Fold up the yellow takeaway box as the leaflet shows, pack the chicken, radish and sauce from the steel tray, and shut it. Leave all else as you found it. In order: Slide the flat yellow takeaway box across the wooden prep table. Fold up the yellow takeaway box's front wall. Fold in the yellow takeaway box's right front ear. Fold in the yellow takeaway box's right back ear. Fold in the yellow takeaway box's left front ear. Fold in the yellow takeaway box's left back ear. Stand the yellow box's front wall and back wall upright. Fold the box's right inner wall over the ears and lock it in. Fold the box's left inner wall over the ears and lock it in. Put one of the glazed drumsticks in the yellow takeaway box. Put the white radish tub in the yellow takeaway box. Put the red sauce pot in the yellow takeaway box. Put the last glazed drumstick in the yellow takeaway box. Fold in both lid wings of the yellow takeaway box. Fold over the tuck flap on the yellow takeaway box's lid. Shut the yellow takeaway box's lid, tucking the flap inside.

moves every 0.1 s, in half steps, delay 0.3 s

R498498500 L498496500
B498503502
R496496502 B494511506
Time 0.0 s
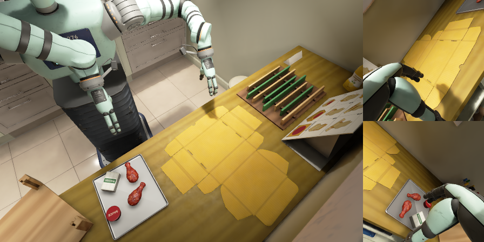C555 R442620342500600500540500408080t513490603i518589604m503590605e381528339 L523639396500600500460500592081t513510603i518411604m503411605e498601489

B488521511
B482531517
B476540522
B472546525
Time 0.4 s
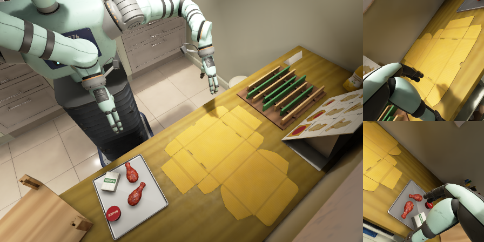C555 R446621346500600501542501409080t513490603i518589604m503590605e386528344 L526638401500600501458499591081t513510603i518411604m503411605e500601495

B470550528
B468553530
B467554530
B469551528
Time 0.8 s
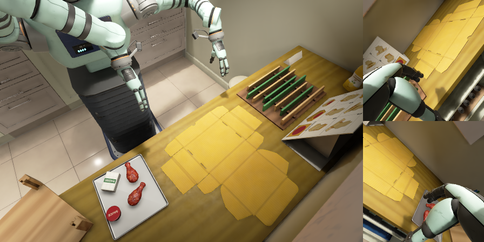C555 R463620368500600500548500412080t513490603i518589604m503590605e399528357 L539639428499600500452500588081t513510603i518411604m503411605e506602515

B472547526
B475542523
B479534519
B485525514
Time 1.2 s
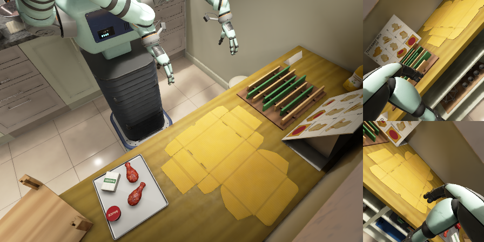C555 R485620401500600500556500417080t513490603i518589604m503590605e425528387 L555639469499600500444500583081t513510603i518411604m503411605e514601555

B492515508
hold
L496496494
hold
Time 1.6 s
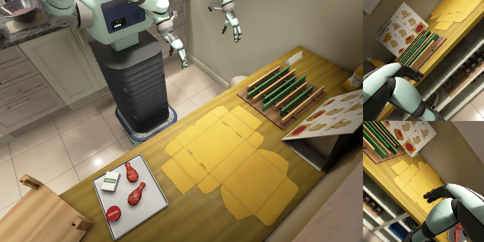C555 R494620417500600500560500420080t513490603i518589604m503590605e434528399 L561639487499600500440500580081t513510603i518411604m503411605e516601572

hold
R500496508
hold
hold
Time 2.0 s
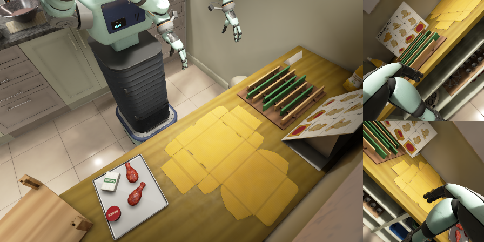C555 R494620415500600500560500420080t513490603i518589604m503590605e435528399 L560638486500600500440499580081t513510603i518411604m503411605e516601572

hold
hold
hold
Lt501500500i500499500
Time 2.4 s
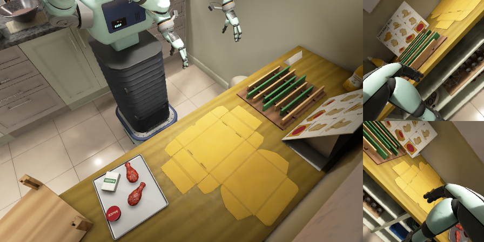C555 R494620416500600500560500420080t513490603i518589604m503590605e435528399 L561639487499600500440500580081t513510603i518411604m503411605e516601572

Lt520487502i501492497m500496499
Lt544462495i502484491m500486497
Lt548438479i504471480m500470489
Lt525425463i504474479m500472487
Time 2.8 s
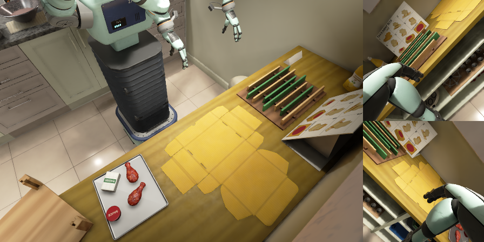C555 R494620416500600500560500420080t513490603i518589604m503590605e435528400 L561639487500600500440500580081t514510604i518411604m503410605e516601572

Lt493436463i503484485m500480487
Lt481461477
Li501496496m500493494
Lt494494496i500497497m500495495
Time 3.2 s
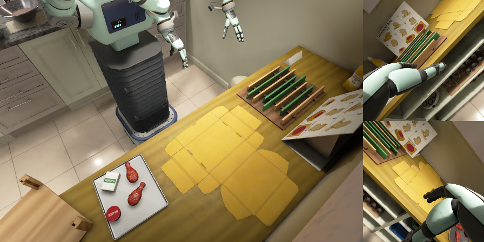C555 R494620416500600500560500420080t513490603i518589604m503590605e435528399 L561639487500600500440500580038t564431573i522383585m503378593e516601572

Rt501500500i500501500 Lt496497498i500498497
Rt520513502i501508497m500504499 Lt497499500i500498497m500498498
Rt544538495i502516491m500514497 Lt498499500m500499498
Rt548562479i504529480m500529489 Li500498498m500498497
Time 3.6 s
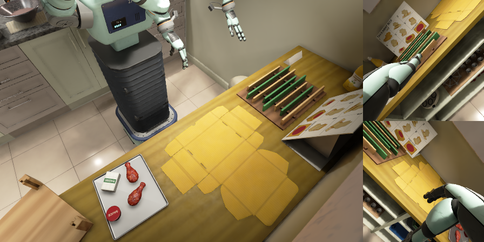C555 R494620416500600500560500420080t513490603i518589604m503590605e435528400 L561639487500600500440500580025t549414562i522380582m503372587e516601572

Rt525575463i504526479m500528487
Rt493564463i503516485m500520487
Rm500510492 Li500498498m500498497
Ri501504496m500506494
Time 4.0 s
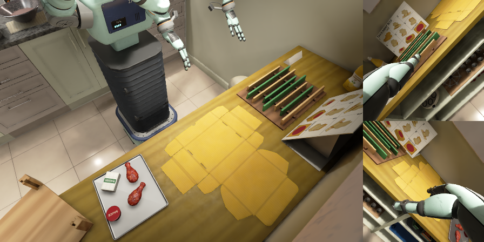C555 R494620416500600500560500420055t567547586i521614589m503616596e435528400 L561639487500600500440500580024t547413562i522380582m503373588e516601572

Rt495506496i500503497m500504496
Rt496503499i500502497
R498502506506502500500i500502497
R500510516518508499500e504512488
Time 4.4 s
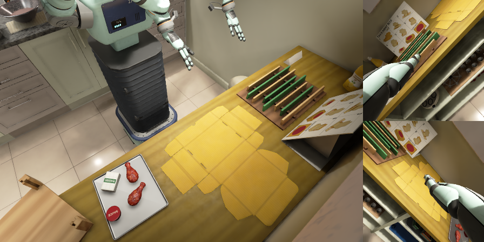C555 R494620416500600500560500420025t549586563i523620583m503627587e435528400 L561639487500600500440500580024t547413562i522379581m503373589e516601572

R505518528534514497500i500502498e503518482
R509522542550522497500e503528470
R518520555566532496500e503538460
R528514565582542494500i500502498e503548454
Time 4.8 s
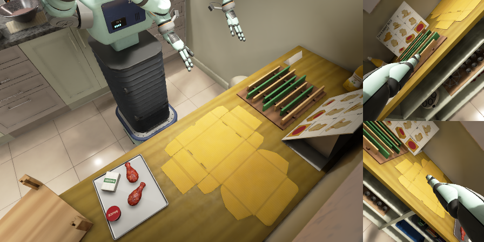C555 R495623420501599514555511417024t547587563i522620583m503628586e435530397 L561639487500600500440500580024t547413562i522379581m503373589e516601572

R542500569596554491500e500560448
R560478560610566491500e496572442
R581456538620578490500e490580440
R600438497628592490500e484590438
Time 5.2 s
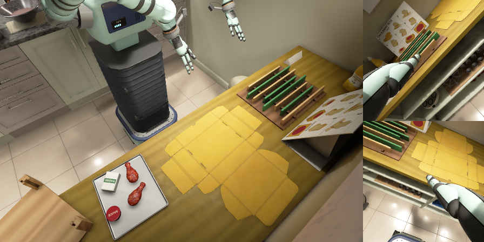C555 R501626433513580559534552422025t547587563i522621581m503628586e436537391 L561639487500600500440500580024t547413562i522379581m503373589e516601572

R610430441634604490500e478598441
R608438371638614490500
R588466303638624490500
R549508248634630490500e457606459
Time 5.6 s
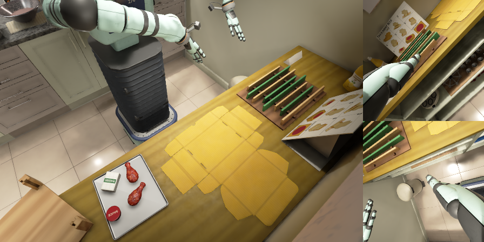C555 R526611435572498569506600497025t547587563i522621581m503628586e433559375 L561639487499600500440500580024t547413562i522379581m503373589e516601572

R504542242640628498500e453600467
R465560277656614501500e455578477
R441570320662604493500e457560483
R423580350654600485500e460552487
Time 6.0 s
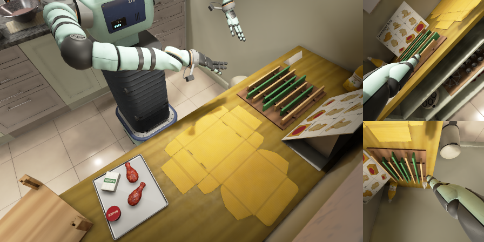C555 R539611382589476460546559567025t547587563i522621581m503628586e424580366 L561639486500600500440500580024t547413562i522379581m503373589e516601572

R414588377641598480500e460548489
R411590403625594478500e464544493
R412584425609588479500e466538495
R416574444593582479500e468532497
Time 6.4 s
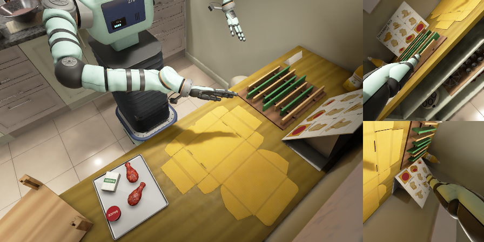C555 R523631346538552424592481533025t547587563i522621581m503628586e414592362 L561639487500600500440500580024t547413562i522379581m503373589e516601572

R427562464577574482500e474528499
R439548476562562484500e478522499
R451538483546548489500e484516500
R466524491532532493500
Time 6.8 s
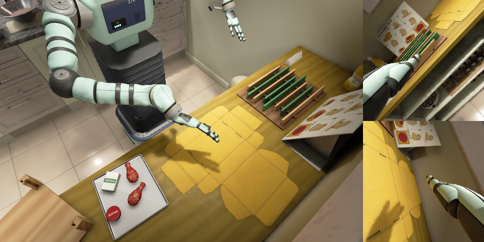C555 R504650334512593465584471453025t547587563i522621581m503628586e406599361 L561639487500600500440500580024t547413562i522379581m503373589e516601572

R480510497518518497500
R490504498506508500500
hold
hold
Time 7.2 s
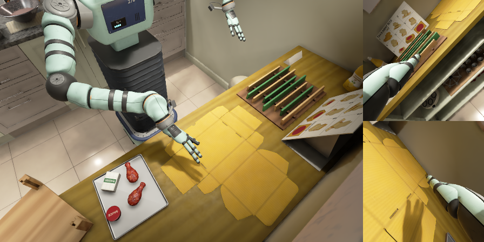C555 R497657332512598486567482428025t547587563i522621581m503628586e403601361 L561639487500600500440500580024t547413562i522379581m503373589e516601572

hold
hold
R498494502
R496492502
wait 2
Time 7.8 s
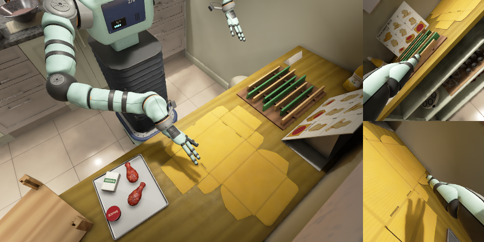C555 R497657332511599487565483426025t547587563i522621581m503628586e403602361 L561639487500600500440500580024t547413562i522379581m503373589e516601572

hold
L495500478
R498500500 L491506452498502498500
R498502500 L488512426496502498500
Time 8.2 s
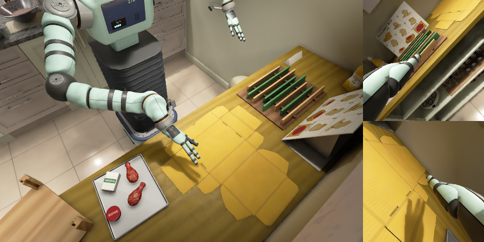C555 R496656332511599487565483426025t547587563i522621581m503628586e403602361 L561639487500600500440500580024t547413562i522379581m503373589e516601572

R498502500 L485516406496502498500
R498502500 L485516398496502496500e574512428
R498504500 L483516398494502496500e566526418
R496506502 L483516398494502496500e555538412
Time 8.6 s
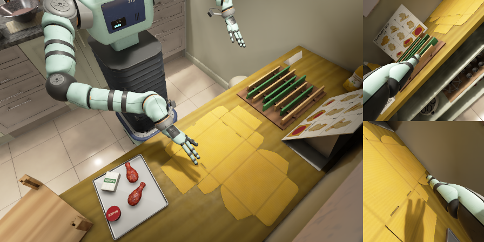C555 R496657332511599487565483426025t547587563i522621581m503628586e403602361 L559642471500600499441501581024t547413562i522379581m503373589e528601563

R496506502 L483516398494502496500e545552405
R496508502 L483516396494504498500e531564399
R498510500 L483518396494504498500
R498508500 L483518396494504496500
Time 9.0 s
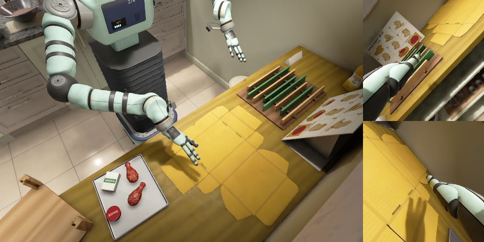C555 R496659333511599487565483426025t547587563i522621581m503628586e403603361 L556647448503600496442506581024t547413562i522379581m503373589e541609544

R496512502 L481518397
R498510502 L481516395496502498500
R498510500 L481516395494504496500
R498508500 L483518396494504496500
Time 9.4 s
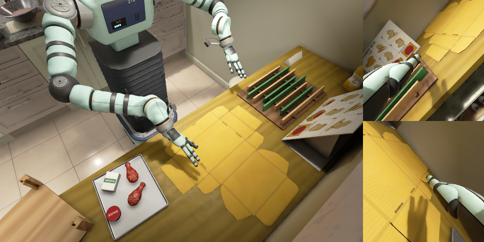C555 R496662332511599487565483426025t547587563i522621581m503628586e403604362 L554651428505600493444509582024t547413562i522379581m503373589e543619527

R498506502 L483518396494502496500
R498506502 L483518396494502496500
R496504502 L481518399494504496500
R498502502 L481522403
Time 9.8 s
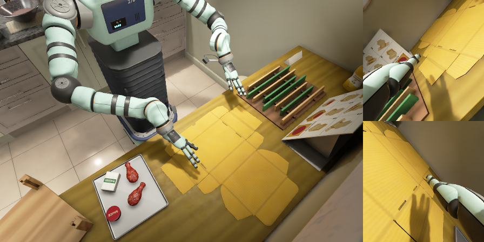C555 R496665332511599487565483426025t547587563i522621581m503628586e404606363 L551656402507599490446513583024t547413562i522379581m503373589e541629499

R498502502 L483526412496502498500
L488530440496502498500
R498500502 L493530470496502498500
L496518490
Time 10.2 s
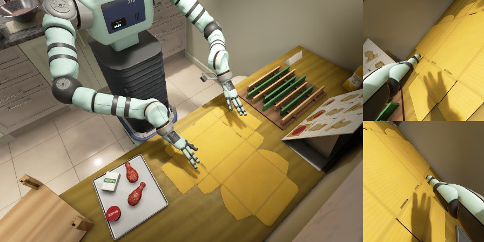C555 R496666332511599487565483426025t547587563i522621581m503628586e404607363 L548662380508599487448515584024t547413562i522379581m503373589e535630480

hold
hold
hold
hold
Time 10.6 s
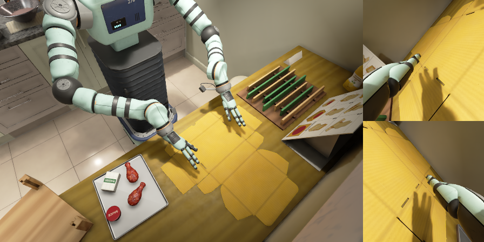C555 R496667332511599487565483426025t547587563i522621581m503628586e404607363 L547666376509599486448517584024t547413562i522379581m503373589e533631477

hold
L498494502
R500496504
hold
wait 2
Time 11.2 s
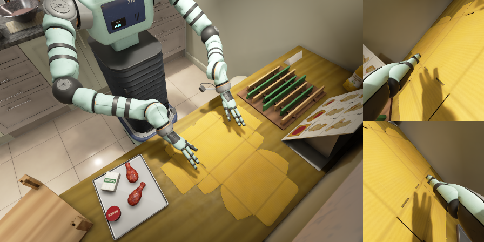C555 R496667332511599487565483426025t547587563i522621581m503628586e404607363 L547666376509598485448517584024t547413562i522379581m503373589e532631477

R498510506 L500508506
R498524510 L500524510
R500532510 L500534512
R498534510 L500536512
R498528508 L500528508
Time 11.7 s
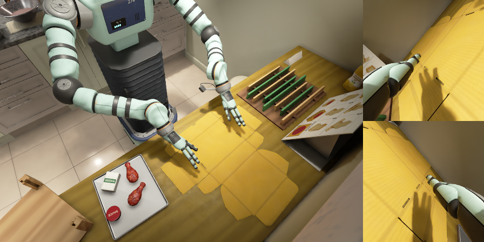C555 R496669333511599487565483426025t547587563i522621581m503628586e404609364 L547668377509599485448517584024t547413562i522379581m503373589e532632478

R498518502 L500520502
R498512500 L498512500
R498508502 L498506502m500498498
Rm501500500 Lm501498498
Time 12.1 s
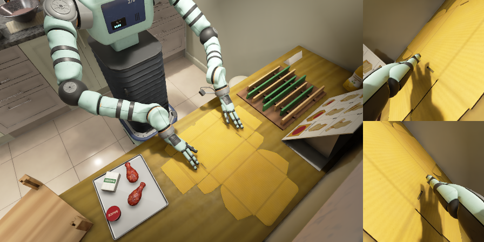C555 R497675335511599487565483426025t547587563i522621581m503628586e405612366 L547675378509599485448517584024t547413562i522379581m503373589e531634479

R500500502 Lm501499498
Rm501499502 Lm501499498
hold
R498498502500498500500m501497503
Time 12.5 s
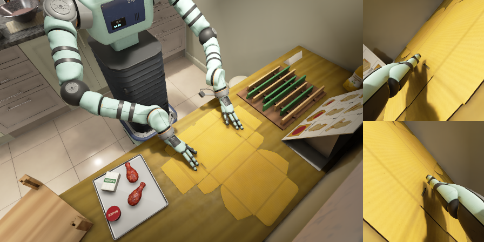C555 R496678335512598487565482426026t547587563i522621581m503630584e406614367 L547677379509598485448518584025t547413562i522379581m503371586e530634479

Rm501499502 L498500500m501500499
R498500500 L498502500m501499498
R500502500m501497503 L498502502m501500499
R500504502i500499500m501498503 L500504502m501500498
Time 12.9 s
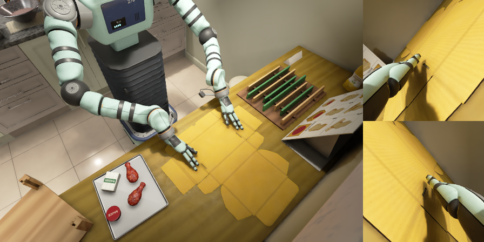C555 R496678335512598486566482427026t547587563i522621581m503630584e405614367 L547677378509598485448518584025t547413562i522379581m503371585e530635479

Rm501497503 L500504500m501501499
Rm501496505 Lm501500498
Rm502495506 Lm501500498
Ri500499501 Lm501499496
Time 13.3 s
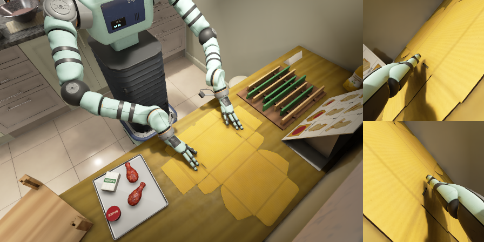C555 R497678335512598486566481427026t547587563i522621581m503631583e406614367 L547678379510598484448518584026t547413562i522379581m504370584e530635479

Ri501500499m502494506 Li500501500
R496502506i501499500 L496500504m501499495
R488502512i501499500e496496494 L490498510m500500497
R479502523i501500498m502494506e486498492 L485498518i501501501m499502503
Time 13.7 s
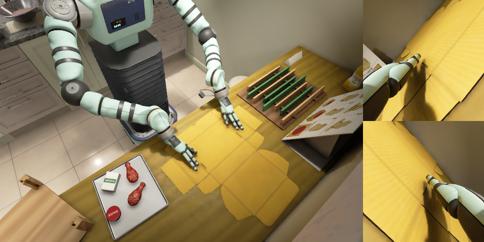C555 R497678335513598486565481427025t547587563i522621582m503631584e406615367 L547678379510598484448518584027t547413562i522378580m504368582e530635479

R471500535i500500498e474504495 L477498529i501501500m499502505
R465500543i500499499m501494506e468506497 L469498537i501502501m500502505
R463502545i500500497m500495506e468506499 L467496539i501501500
R463502543i500501496e470508499 L469498539i501502501
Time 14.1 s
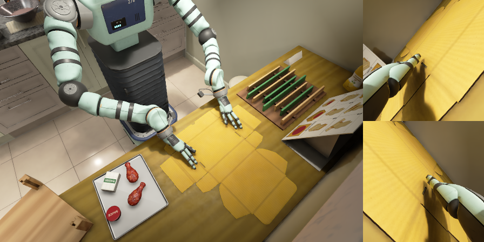C555 R495678337513598486565481427025t547587563i523621582m504630584e403614366 L546678380509598485448518584026t547413562i522379581m504369580e530636481

R463502543i500502495e470508499 L469500539i502500499m500501502e499510530
R463502543i499500500m500494507 L467500539i501500498m500502503
R465500543i499499503m500493508 L467500539i501500498
R465500543i500498504 L467500539i501500497m500503504
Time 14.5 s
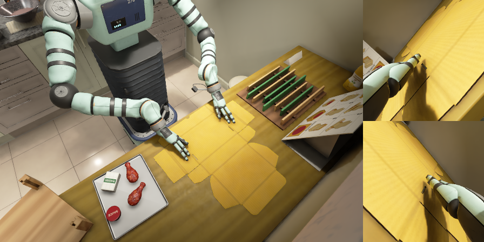C555 R486678347513598486566481427025t547587563i523621579m504630584e393617365 L538678389510598484448518584025t547413562i522380582m504370583e529640491

R463502543m500493508 L467500539i501499497m500504505
R463502543i500500501e474506503 L469500539i501499496
R463502543e476504503 L469500539i500500499m500504505
R465502543m500494507e476508507 L469500537i499502503
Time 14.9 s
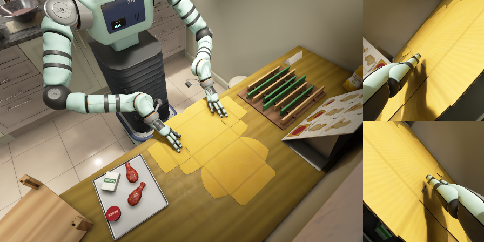C555 R479678356513598486566481427025t547587563i522620581m504630584e386619366 L531678397510598484448518584026t547413562i523379581m504369583e526644499

R465502543i500499501e476510509 L469500537
R467502539i500499500m499493507e480508507 L471500535
R475502531i500498502m499492508 L479500527
R483502521i500500499 L486500516i500500501
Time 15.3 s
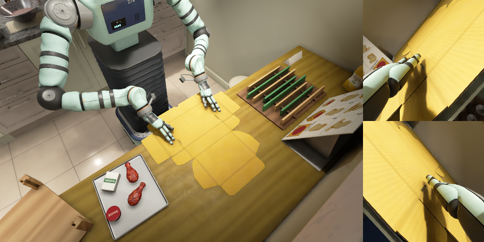C555 R471678365513598486566481427026t547587563i522621581m504630584e380621368 L524678405510598484449518584026t547413562i523380580m504369584e523646506

Rm500492507
Rm500492507
hold
Ri500500501m500491508 Lm500505505
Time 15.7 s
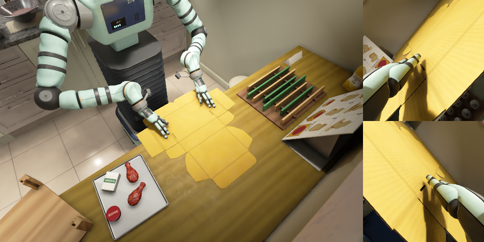C555 R467678370513598486566481427025t547587563i522620581m504629585e377622369 L520678410510598484449518584026t547413562i523380581m504369584e522647509

R498496502 L498494502
R498482502 L498480502
R498462502 L500460502m500506506e510494490
R498438502m500494506 L500436500m500501502e514492484
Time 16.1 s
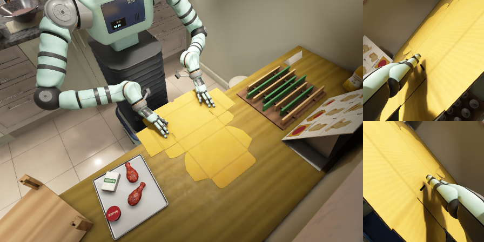C555 R467677370513598486566481427024t547587563i522621581m504628586e377622368 L520677410510598485449518584025t547413562i523380582m504371585e522647509

R498432502m500503499 L500432502m500498498e509492480
R500444502m500506495 L500446502m500497496
R500466502m500506495 L498466502i500500499m500498497
R500484500m500505495 L498484500m500498498
